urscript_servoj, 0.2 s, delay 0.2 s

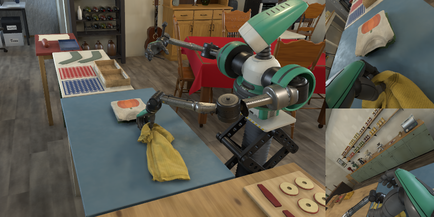R joints -42 76 65 108 151 -52 22, 445 -319 1182, 1 98 -18, 100 -1 0, 69, tips 15 4 124, 21 89 126, 4 89 125, -13 89 122, -27 91 109. L joints 83 -5 -85 49 86 -58 -22, 551 -160 838, -5 13 -99, -29 95 14, 0, tips 20 -44 122, 21 -61 126, 4 -55 124, -12 -56 121, -28 -58 109. Torso joints 234. Base. Camera 989 1004 1596, -36 -81 -46, -92 38 4
servoj([-0.7396, 1.3186, 1.1420, 1.8883, 2.6345, -0.9119, 0.3808]) # right
rq_move(71) # right
set_thumb([0.015, 0.004, 0.124]) # right
set_index([0.021, 0.089, 0.126]) # right
set_middle([0.004, 0.089, 0.125]) # right
set_ring([-0.013, 0.089, 0.122]) # right
set_little([-0.027, 0.091, 0.109]) # right
servoj([1.4539, -0.0890, -1.4913, 0.8513, 1.5090, -1.0042, -0.3899]) # left
rq_move(255) # left
set_thumb([0.020, -0.044, 0.122]) # left
set_index([0.021, -0.061, 0.126]) # left
set_middle([0.004, -0.055, 0.124]) # left
set_ring([-0.012, -0.056, 0.121]) # left
set_little([-0.028, -0.058, 0.109]) # left
set_torso([0.234])
set_base([0.000, 0.000, 0.0000])

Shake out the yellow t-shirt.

set_thumb([0.015, 0.005, 0.125]) # right
servoj([1.4594, -0.0947, -1.4878, 0.8470, 1.5097, -1.0096, -0.3883]) # left
rq_move(191) # left
set_thumb([0.014, -0.025, 0.124]) # left
set_index([0.021, -0.067, 0.125]) # left
set_middle([0.004, -0.067, 0.125]) # left
set_ring([-0.012, -0.068, 0.122]) # left
set_little([-0.027, -0.070, 0.109]) # left
set_base([0.000, 0.000, -0.0001])
